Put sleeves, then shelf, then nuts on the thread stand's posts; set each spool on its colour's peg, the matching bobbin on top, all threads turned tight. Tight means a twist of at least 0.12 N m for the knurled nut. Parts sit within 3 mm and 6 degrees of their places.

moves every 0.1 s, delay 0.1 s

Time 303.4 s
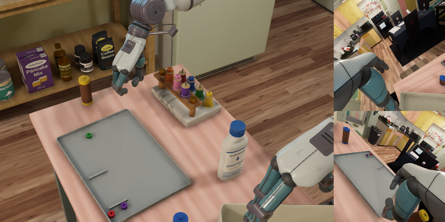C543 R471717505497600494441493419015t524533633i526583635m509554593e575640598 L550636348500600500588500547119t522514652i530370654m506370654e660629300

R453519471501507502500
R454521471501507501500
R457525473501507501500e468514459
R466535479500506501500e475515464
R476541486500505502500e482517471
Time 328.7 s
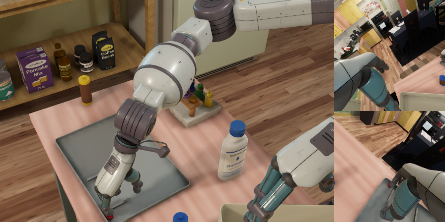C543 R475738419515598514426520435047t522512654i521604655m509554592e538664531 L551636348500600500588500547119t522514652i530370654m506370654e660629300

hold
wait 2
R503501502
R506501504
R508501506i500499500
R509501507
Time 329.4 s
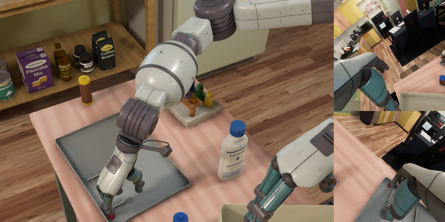C543 R477738420515598513426520435047t522512654i521604655m509554592e538664532 L551636348500600500588500547119t522514652i530370654m506370654e660629300

R509501507
R508501505
R505501503
hold
hold
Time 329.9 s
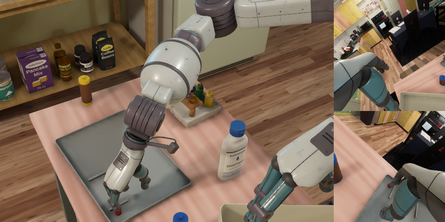C543 R480738423515598513426520435046t521512654i521603655m509554592e540664537 L551636348500600500588500547119t522514652i530370654m506370654e660629300

Ri500501500
hold
hold
hold
hold
hold
hold
Ri500501500
hold
hold
Ri501501500
hold
hold
Ri500501500
hold
hold
hold
hold
Ri499501500
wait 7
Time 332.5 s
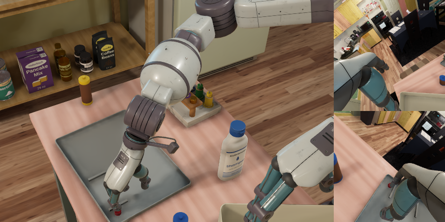C543 R480738423515598513426520435047t521512654i521605654m509554592e540664537 L551636348500600500588500547119t522514652i530370654m506370654e660629300

R504501502i501500500
R508501505
R511501508
R512501508
R512501507e502496510
R510501506i500499500
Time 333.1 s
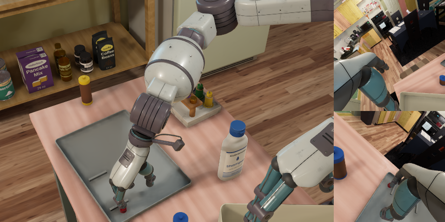C543 R484738425515598513426520435047t521512654i522605654m509554592e541664541 L551636348500600500588500547119t522514652i530370654m506370654e660629300

R505501504
R502501501
hold
hold
Ri500500501
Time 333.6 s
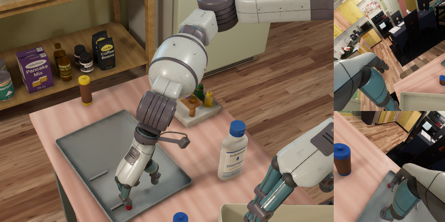C543 R487738427515598514426520435046t521512654i522604654m509554592e541663543 L551636348500600500588500547119t522514652i530370654m506370654e660629300

R498500499499501501500t500502496i500497494
R495500496497504504500t501506490i501494488
R492500494496507507500t502509483i502492484
R491500494494510510500t502508484i502492487
R491500493493511511500t501508489i502491492
R491500493493511511500t501509496i502490497
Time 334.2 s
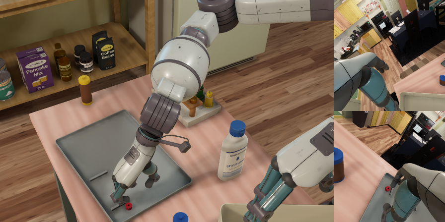C543 R484738424507600507419510442031t524522638i524593638m509554592e542665544 L550636348500600500588500547119t522514652i530370654m506370654e660629300

R490500492494508509500t500504499i500500499
R489501492496505506500t500502499i500501499m500500499
R491501493t500495500i500498500m500500501
Rt500498500
Rt500503500
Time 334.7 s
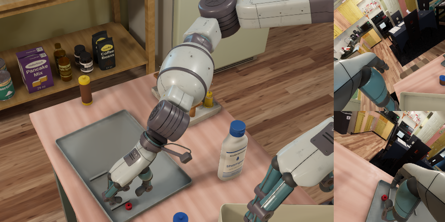C543 R478739420495600498412495452023t524527633i525586635m509554593e543669543 L551636348500600500588500547119t522514652i530370654m506370654e660629300

Ri500498500
Rt500505500
R500500500t500499500
R500501500t500499500
R500506500t500501500
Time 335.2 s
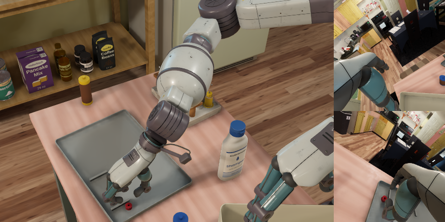C543 R478738420495600498412495452018t524530633i526583635m509554593e543669543 L551636348500600500588500547119t522514652i530370654m506370654e660629300

R500513500500500501500t500502499i500498499m500500499e500503499
R500520500t500501500i500500501m499500500
R500523500500501501500t500501500i500499500
R500518500t500501500i500501500
R500512501
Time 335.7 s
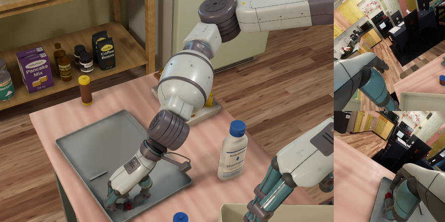C543 R478747420494600498412494453016t524532633i526583635m508554593e544672542 L551636348500600500588500547119t522514652i530370654m506370654e660629300

R500505501i500501500m501500500
hold
Rt500500501
hold
Rt500501501i500499500
Rt500504500i500495500
hold
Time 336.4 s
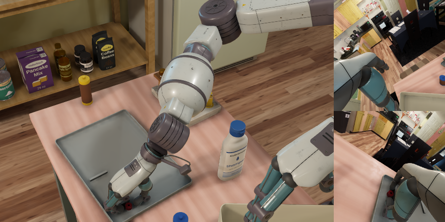C543 R478748420494600498412494453014t524534633i526583635m509554593e544673542 L551636348500600500588500547119t522514652i530370654m506370654e660629300

Ri501495500
Ri501495500
Rt500501501i501495500
Rt500502501i500495500
Rt500498501i499500500
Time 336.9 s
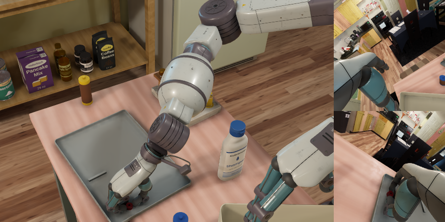C543 R478749420494600498412494453006t524538633i527575635m509554593e544673542 L551636348500600500588500547119t522514652i530370654m506370654e660629300

Rt500500499i500499499m500500498
Rt500501499i500498498m500499496
hold
R500496500t500503500i500497499m500500496
R500491502m500500496
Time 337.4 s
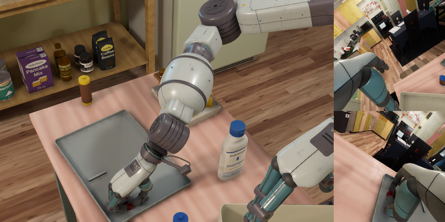C543 R478749420494600498412494453005t524538632i527574634m509554589e544673542 L551636348500600500588500547119t522514652i530370654m506370654e660629300

R503483512500501500500m500500496
R507478525500503500500t501503499i501497499m500500496
R512476539499505500500m500500496e510482538
R516478548499505500500
R517479552500506500500m500501498
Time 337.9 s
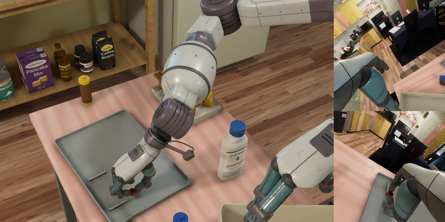C543 R482739432493600498410493457004t524539633i527573635m509554583e548666557 L550636348500600500588500547119t522514652i530370654m506370654e660629300

R517481552500506499500
R516480552500507499500
R516480552501507499500
R517480552501507499500e524475541
R517480552500507499500
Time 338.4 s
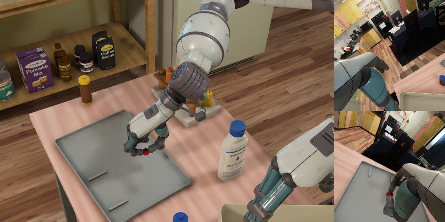C543 R489729457493600498406492467005t524539633i527573635m509555581e557659576 L550636348500600500588500547119t522514652i530370654m506370654e660629300

R517480553500508499500
R517479552500508499500
R517480552500508499500
R517480552500508499500
R516480552501508499500
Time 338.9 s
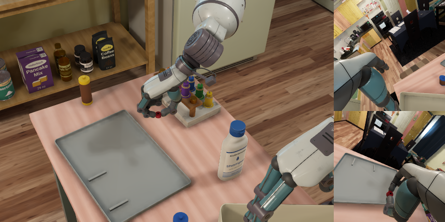C543 R498719484493600498402493480005t524539633i527573635m509555581e573646596 L551636348500600500588500547119t522514652i530370654m506370654e660629300

R516480552501508499500
R517480552500508499500
R517479552500508499500
R516479553500508499500
R516480552500507500500e547473519
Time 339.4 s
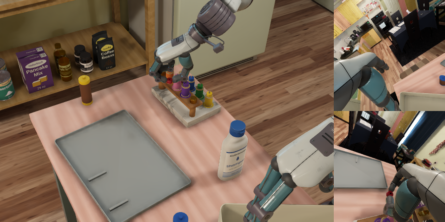C543 R506708512493600499400493495005t524539633i527573635m509555581e595630612 L550636348500600500588500547119t522514652i530370654m506370654e660629300

R517480552500507500500e549475517
R517481552500507499500e550476515
R517488553500507499500
R516500551501507499500
R512521539501507500500
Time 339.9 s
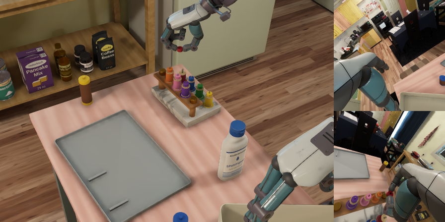C543 R514699539494600500401494508005t524539633i527573635m509555581e620616621 L551636348500600500588500547119t522514652i530370654m506370654e660629300

R507542525500506500500
R502554511500506499500
R499554504500505500500
R499542499500503500500e480515497
R500527500e486512497
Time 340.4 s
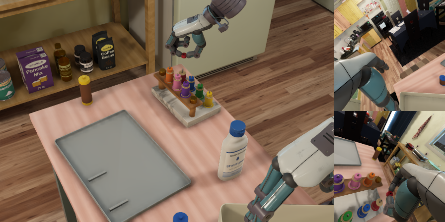C543 R518719551494600501402494519005t524539633i527573635m509555581e622616621 L551636348500600500588500547119t522514652i530370654m506370654e660629300

R501512500501501500500e493507499
hold
R500500499
hold
hold
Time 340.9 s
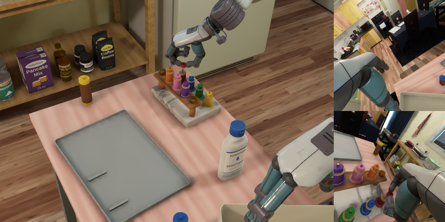C543 R518726551494600501402494520005t524539633i527573635m509555581e618619621 L551636348500600500588500547119t522514652i530370654m506370654e660629300

hold
R500502500
R500505500t501504499i500497500m500500499
R499507500
R499507501
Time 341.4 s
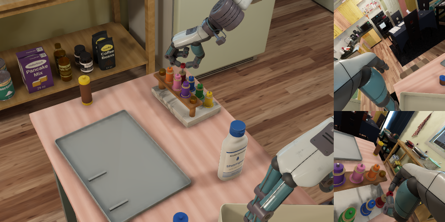C543 R518727551494600502402494520005t524539633i527573635m509555581e617620620 L551636348500600500588500547119t522514652i530370654m506370654e660629300

R499509501
R500511500
R500511500
R500509500
R500506500
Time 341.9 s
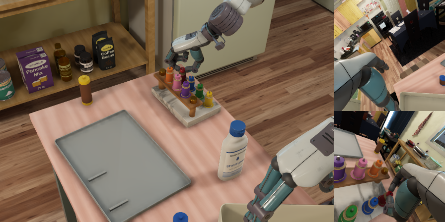C543 R517732551494600501402494520004t525539633i527573636m509555580e615621620 L551636348500600500588500547119t522514652i530370654m506370654e660629300

R500503500500500499500
hold
hold
R500500500
hold
